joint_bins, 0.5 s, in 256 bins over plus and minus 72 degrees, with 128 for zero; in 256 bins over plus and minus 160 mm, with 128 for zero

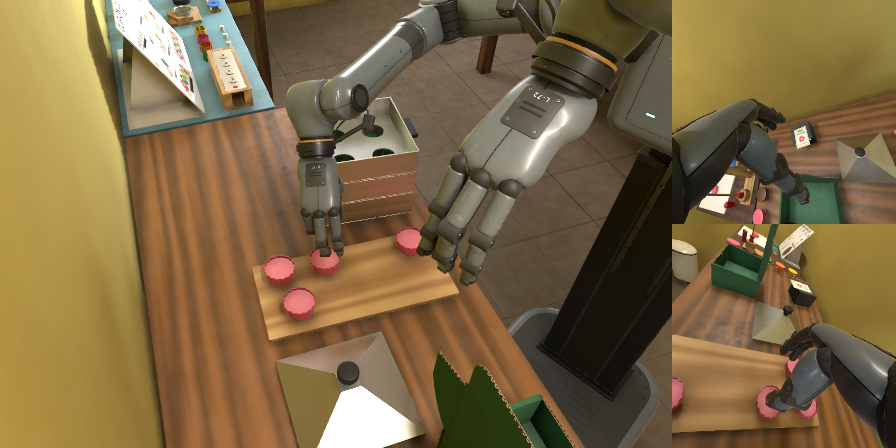R joints -4 69 -1 106 93 -62 -29, 487 -385 132, -10 12 -99, 76 64 -1, 64, tips 17 9 124, 27 88 125, 6 90 125, -13 40 67. L joints 107 34 -68 69 -105 87 -122, 601 -79 471, 0 0 -100, -100 0 0, 96, tips 17 13 122, 29 -106 123, 6 -107 125, -18 -107 121. Torso joints 717. Base. Camera 948 88 840, -48 -49 -72, -72 70 0

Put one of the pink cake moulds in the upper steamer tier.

153 112 120 83 131 130 118 174 128 128 128 128 126 128 128 128 128 128 128 128 128 128 128 128 128 128 128 255 128 128 128 128 128 128 128 128 128 128 128 128 128 128 128 128
